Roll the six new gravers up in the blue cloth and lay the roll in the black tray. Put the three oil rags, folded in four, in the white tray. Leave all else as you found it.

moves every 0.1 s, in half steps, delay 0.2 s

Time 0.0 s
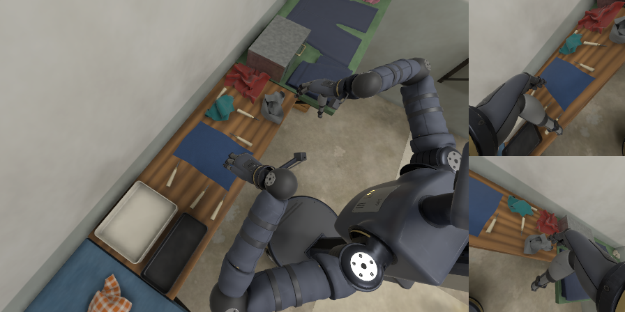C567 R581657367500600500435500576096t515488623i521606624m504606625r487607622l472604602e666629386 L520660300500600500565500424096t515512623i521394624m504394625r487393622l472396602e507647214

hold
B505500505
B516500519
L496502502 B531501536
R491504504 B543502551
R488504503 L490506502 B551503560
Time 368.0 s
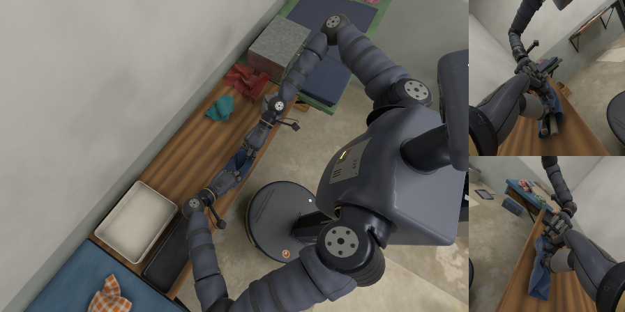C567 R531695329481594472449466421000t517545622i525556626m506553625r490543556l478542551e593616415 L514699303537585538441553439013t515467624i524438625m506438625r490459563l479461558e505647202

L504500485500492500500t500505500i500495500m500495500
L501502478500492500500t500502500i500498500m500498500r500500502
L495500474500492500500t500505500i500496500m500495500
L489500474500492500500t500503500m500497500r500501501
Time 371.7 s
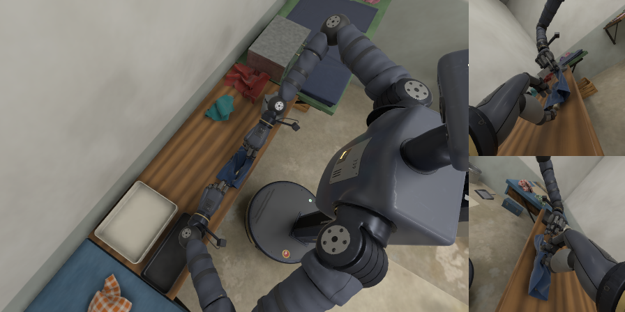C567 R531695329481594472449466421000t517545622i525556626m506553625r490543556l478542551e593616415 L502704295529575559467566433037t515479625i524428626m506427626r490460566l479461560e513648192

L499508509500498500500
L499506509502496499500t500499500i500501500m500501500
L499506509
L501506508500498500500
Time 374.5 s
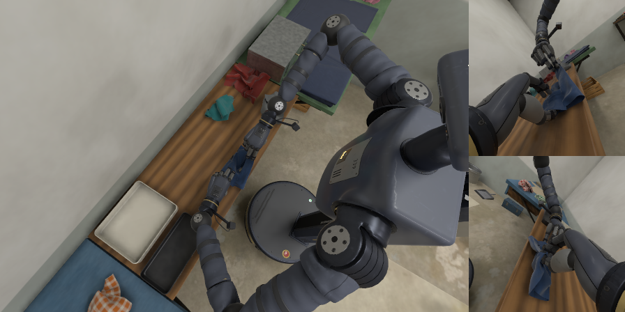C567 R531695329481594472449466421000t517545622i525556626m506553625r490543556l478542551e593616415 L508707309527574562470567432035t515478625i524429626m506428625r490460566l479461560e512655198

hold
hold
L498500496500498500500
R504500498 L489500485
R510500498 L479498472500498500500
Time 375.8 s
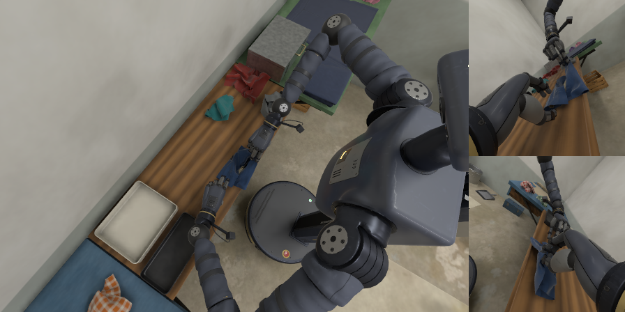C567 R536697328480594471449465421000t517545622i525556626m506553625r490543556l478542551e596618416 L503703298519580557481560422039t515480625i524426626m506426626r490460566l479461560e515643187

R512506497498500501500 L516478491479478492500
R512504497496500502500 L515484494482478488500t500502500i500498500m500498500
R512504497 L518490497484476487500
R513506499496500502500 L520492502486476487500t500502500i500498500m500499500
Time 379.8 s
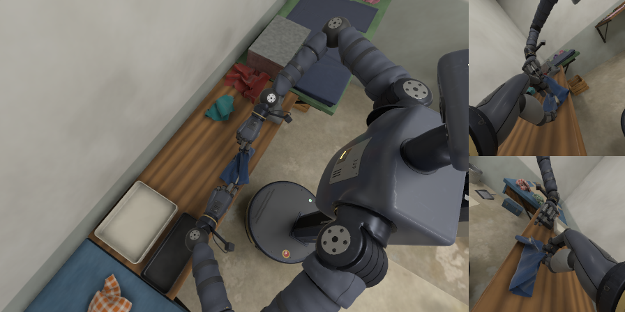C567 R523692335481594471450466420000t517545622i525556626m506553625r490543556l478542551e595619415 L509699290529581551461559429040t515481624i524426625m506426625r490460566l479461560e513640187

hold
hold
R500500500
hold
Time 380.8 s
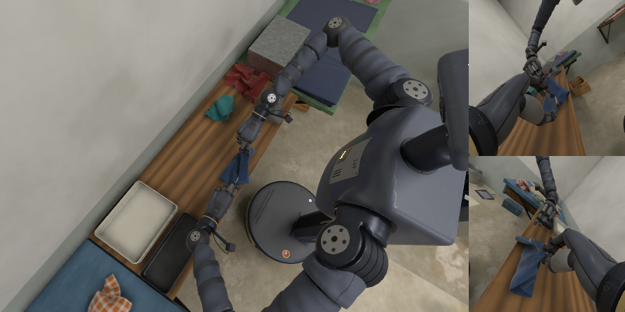C567 R525692335481594471450466420000t517545622i525556626m506553625r490543556l478542551e596618416 L510699289527579556465562429042t515481624i524425625m506425625r490460566l479461560e516639184

R524504490 L523508488519474494500
R521504489500502500500 L523510488519472494500t500502500i500498500m500498500
R520506491498502501500 L523510488518474497500t500501500i500499500m500499500
R522506491 L525512492519476498500t500502500i500498500m500499500
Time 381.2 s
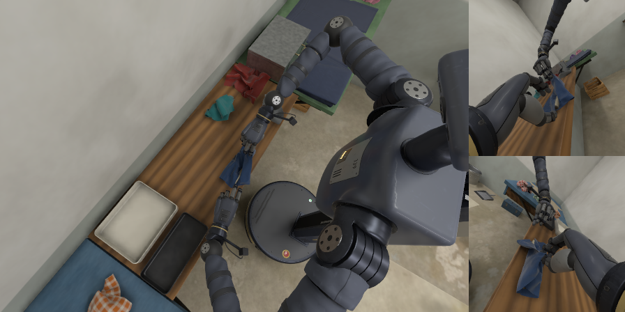C567 R530693333480594471449465421000t517545622i525556626m506553625r490543556l478542551e597617416 L515701287517568571484573434044t515483624i524424625m506423625r490460566l479461560e523640179

R522508491498500501500 L528516494521474498500t500501500i500499500
R521508489 L531522496521472498500t500501500i500499500m500499500
R523510488498500501500 L533526497522472499500
R524510490496500502500 L532526497520474500500t500501500i500499500m500499500
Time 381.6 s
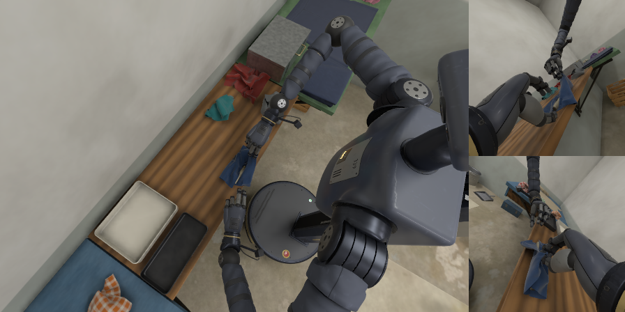C567 R534695331480593470449464422000t517545622i525556626m506553625r490543556l478542551e599619417 L520703286505558581496582442047t515484624i524422625m506423625r490460566l479461560e533646176

R522512491 L530524500518476501500
R517510493 L527520502516480502500t500502500i500499500m500499500
R513506494498500501500 L522518499512486502500t500501500
R509504496 L512512502507492501500
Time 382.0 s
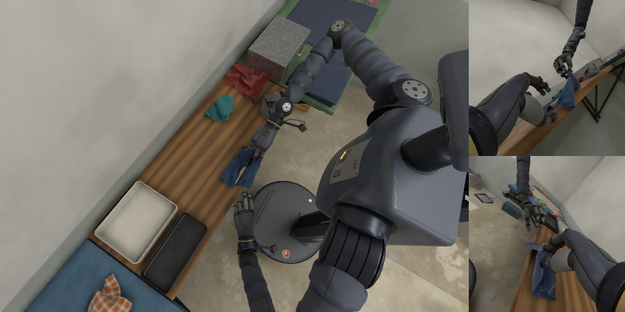C567 R539697328479592468449462423000t517545622i525556626m506553625r490543556l478542551e601621417 L526708286488545588506589455048t515485624i524422625m506422625r490460566l479461560e546657177

R504502498 L505504502503496501500
hold
hold
Lt500501500i500499500m500499500
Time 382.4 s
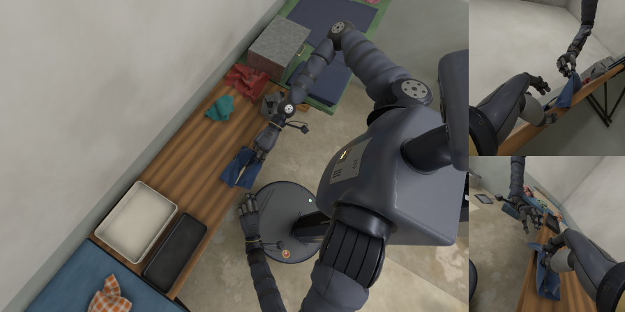C567 R540698328479592467449461423000t517545622i525556626m506553625r490543556l478542551e602623417 L528710286482541590508591460049t515485624i524421625m506421625r490460566l479461560e549659177

L501502502504502500500t500502500i500498500m500498500
L502506506509504501500
L502508506510504502500
L502510506510504502500t500502500i500498500m500498500
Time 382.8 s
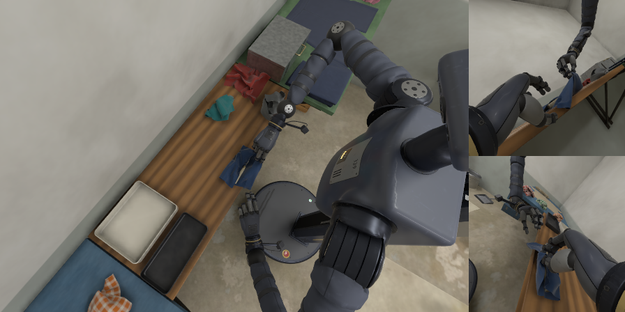C567 R540698328479592467449461423000t517545622i525556626m506553625r490543556l478542551e602623417 L529710287484538591507593463052t515487624i524420625m506419625r490460566l479461560e549661179

L501508508510504502500
L501508508510504502500
L504508509509504501500
L503508507509504501500t501501500i500499500m500499500
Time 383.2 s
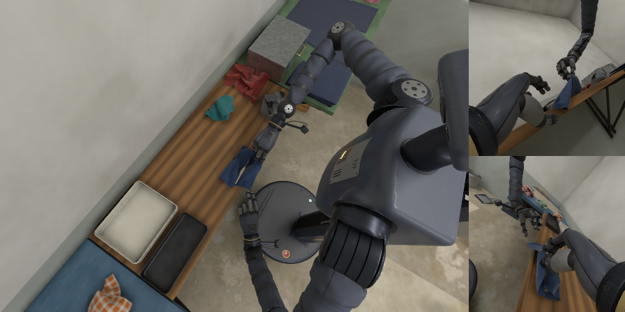C567 R540698328479592467449461423000t517545622i525556626m506553625r490543556l478542551e602623417 L529712288486530594504595470056t514488624i524418625m506418625r490460566l479461560e549666183

L501506508509504501500
L502506510507504501500
L503504512504502500500t500501500
L502504510504502500500i500499500m500499500
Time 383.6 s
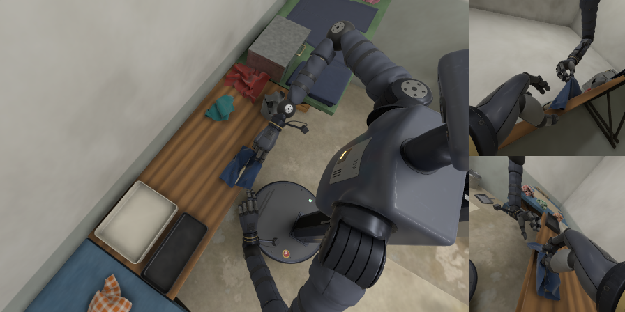C567 R540698328479592467449461423000t517545622i525556626m506553625r490543556l478542551e602623417 L530713290488524596503597476057t515489624i524417625m506417625r490460566l479461560e549670187

L500502511504502500500
L500502511504502500500
L500504511
L500502511503502501500t500501500
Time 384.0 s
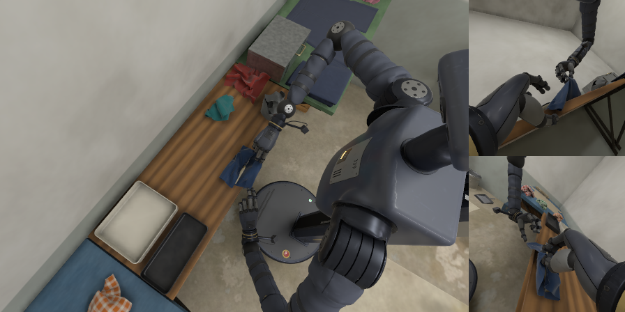C567 R540698328479592467449461423000t517545622i525556626m506553625r490543556l478542551e602623417 L530714293490521597502598480058t515490624i524416625m506416625r490460566l479461560e549672190

L500500511503502501500
L500502511
L500502511502502499500
L498500512
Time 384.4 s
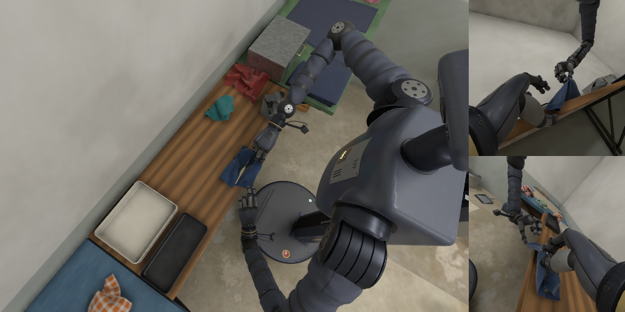C567 R540698328479592467449461423000t517545622i525556626m506553625r490543556l478542551e602623417 L530714295491519598501598481059t515490624i524416625m506416625r490460566l479461560e549674192

L498500512503500501500
L500502511
L500500511
L499500509500502500500
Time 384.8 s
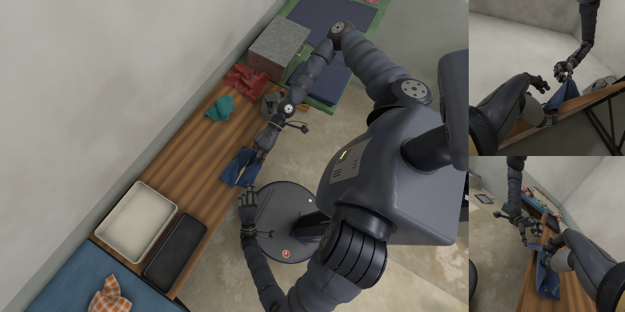C567 R540698328479592467449461423000t517545622i525556626m506553625r490543556l478542551e602623417 L530714298491517598501599483059t515490624i524416625m506416625r490460566l479461560e549676194

L500500511
L500498511
L500498511
L500498511
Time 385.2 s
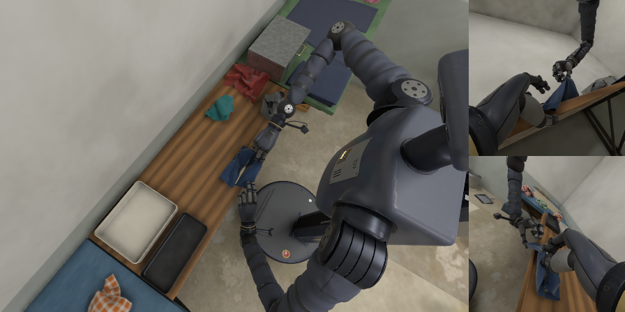C567 R540698328479592467449461423000t517545622i525556626m506553625r490543556l478542551e602623417 L530714300492517598501599483059t515490624i524416625m506416625r490460566l479461560e548677196

L500498511500502500500
L500498511
L500498511
L502496510t500499500i500501500m500501500
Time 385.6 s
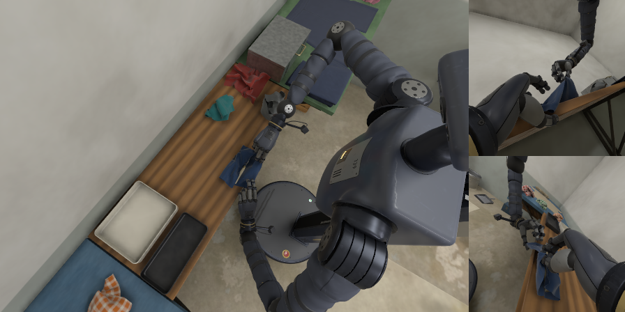C567 R540698328479592467449461423000t517545622i525556626m506553625r490543556l478542551e602623417 L530714303493517598501599483059t515490624i524416625m506416625r490460566l479461560e548678197

L501494508
L503492507t500496500i500503500m500503500
L502490506t500493500i499503500l500500499
L502490504t500497500i500502500l501500500
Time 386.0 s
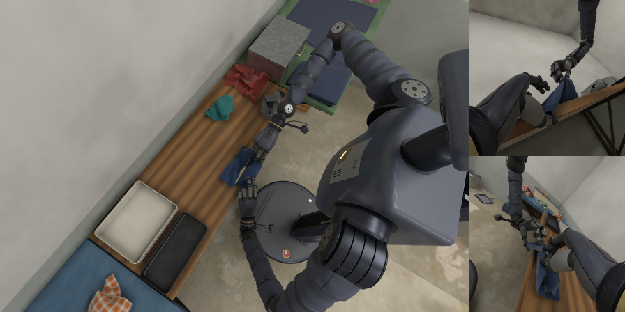C567 R540698328479592467449461423000t517545622i525556626m506553625r490543556l478542551e602623417 L530713305493517598501599483057t515489624i524418625m506417625r490460566l479461560e548678197

L501490502t500495500i500503500m500503500l500500499
L500490500t500499500i500501500m500501500l501500500
L502490499497500499500t500492499i500504500m500504499r500499499l500500499
L502492499496500500500t500498500m500503500r500500501l500500501
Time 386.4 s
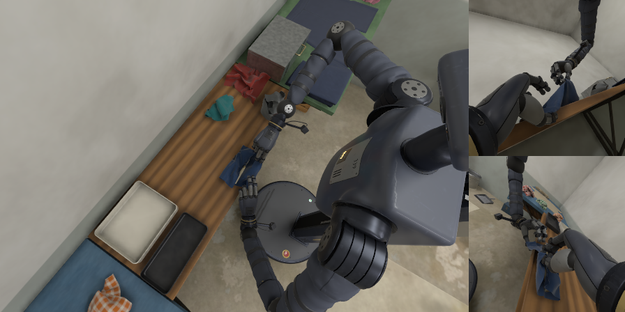C567 R540698328479592467449461423000t517545622i525556626m506553625r490543556l478542551e602623417 L530710305493517598501599483048t515484624i524421625m506420625r490460566l479461559e548677196

L499494498496500500500t500496500i500505500m500504500r500500501
L499494498i500505500m500504500r500500501
L500496500498500501500t500501500i500501500m500501500
Lt500494499i500503500m500503500r500500499l500500499
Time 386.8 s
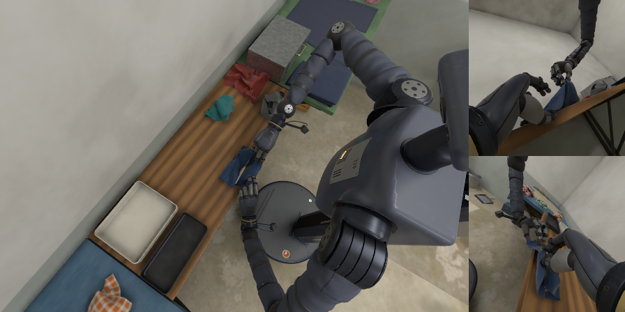C567 R540698328479592467449461423000t517545622i525556626m506553625r490543556l478542551e602623417 L531709305493520598501598480039t515480624i524426625m506425625r490460566l479461560e548676194

Lt500499500i500501500
Lt500495500i500503500
Lt500502500i500500501
Lt500499500i500501500
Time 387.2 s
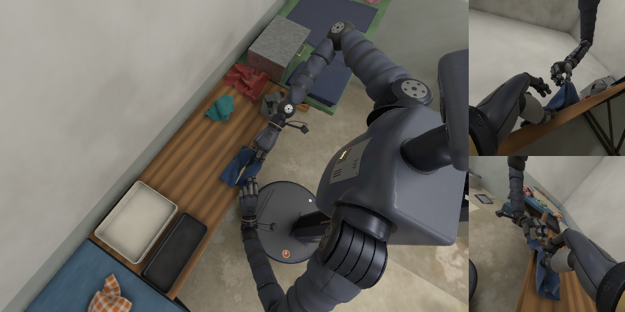C567 R540698328479592467449461423000t517545622i525556626m506553625r490543556l478542551e602623417 L531709305493521598501598479034t515477624i524428626m506428625r490460566l479461559e547675194

Lt500493499i500504499m500504499r500500499l500500499
L501502497497500499500t500497500i500505499m500504500r500500501l500500501
Lt500498500i500503500
L501502497497500499500t500498501i500503501m500503501
L501502497496500500500i500503501m500504501
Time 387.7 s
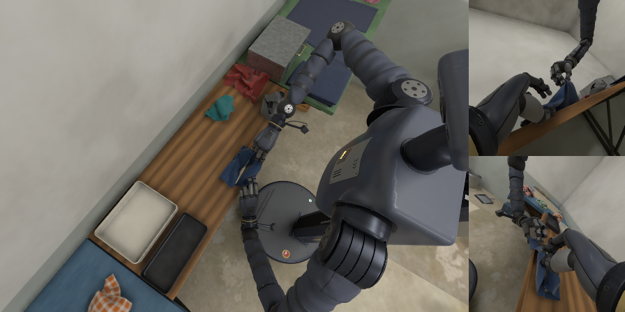C567 R540698328479592467449461423000t517545622i525556626m506553625r490543556l478542551e602623417 L531709305493522597501598478026t515473624i524433625m506431625r490460566l478461560e547675194

Lt500497500i500505500m500504500
L499502498498500501500t500499500i500502500
L499504498497500499500t500494499i500504499m500503499r500500499l501500499
L499504498496500500500t499498500i500504500m500503500
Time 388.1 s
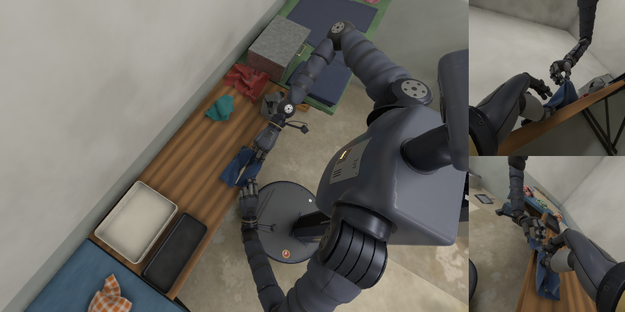C567 R540698328479592467449461423000t517545622i525556626m506553625r490543556l478542551e602623417 L531710304493524597501597476019t516470624i524437626m506435625r490460566l478461560e547674193

L501504497t499496500i500506500m500504500
L501504497498500501500t500497500m500504500
L500504500497500499500t500496500i500506500m500505500r500500501
L500502500t500496500i500506500m500504500
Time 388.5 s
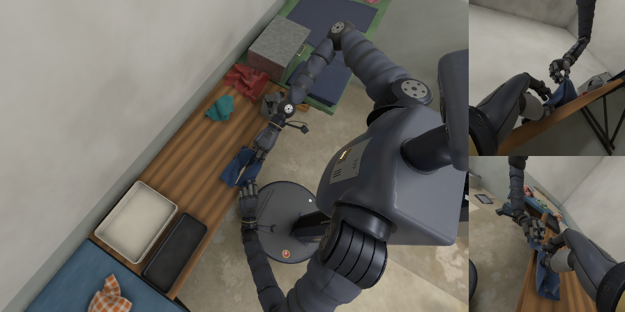C567 R540698328479592467449461423000t517545622i525556626m506553625r490543556l478542551e602623417 L531711304493526596502597474011t515466624i524442626m506440625r490460566l479461559e547674192

L500500500498500501500t500496500i500506499m500504500
Lt500496500i500506499m500505500
Lt500496500i500505499
Lt500496500m500505500
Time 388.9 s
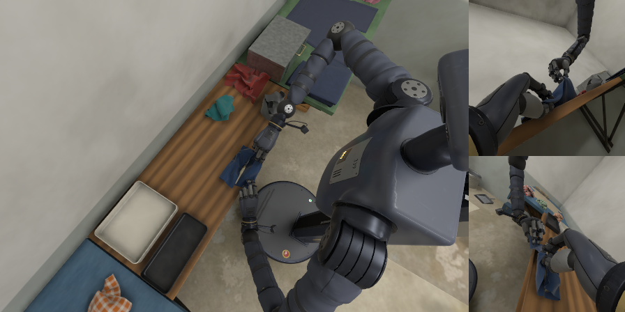C567 R540698328479592467449461423000t517545622i525556626m506553625r490543556l478542551e602623417 L531711304493528596502596472000t515462624i524449625m506445625r490460566l479461559e547674192

Lt500495500i499504499m500505500
Lt500493500m500505500
Lm500505499
Lt501490497i498504499m500505498r500500499
